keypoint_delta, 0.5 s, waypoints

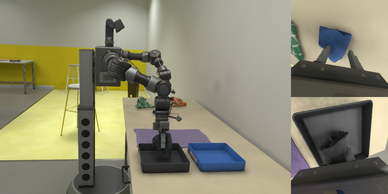R 105 489 1096, 4 96 -27, 14 -27 -95, 30. L 161 503 1861, -7 97 23, 27 24 -93, 57. Base. Camera 1385, 1 22 98, 100 -5 0

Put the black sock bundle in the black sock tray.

R500500502500498495499500503 L500501501 B500500500
